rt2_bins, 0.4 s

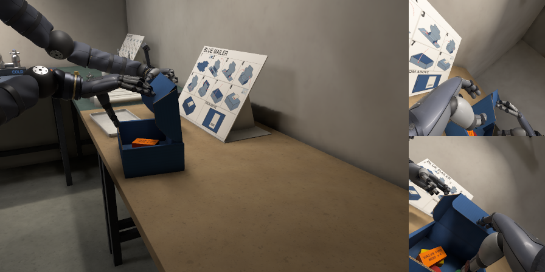R 457 -39 952, 65 1 -76, 76 1 65, 96, tips 15 -12 123, 21 101 126, 4 106 125, -13 107 122, -27 101 104. L 564 140 988, -50 -87 -4, -86 50 -6, 42, tips 15 -18 125, 24 -75 125, 6 -75 125, -10 -40 66, -21 -39 60. Base. Camera 343 -860 1170, 33 88 -34, 94 -35 1

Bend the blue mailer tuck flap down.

0 125 121 142 129 101 135 59 128 142 129 128 118 129 129 119 128 128 118 128 129 115 134 128 128 128 128 128 128 143 128 128 128 128 128 128 128 128 128 128 128 128 128 128 128 128 128 128
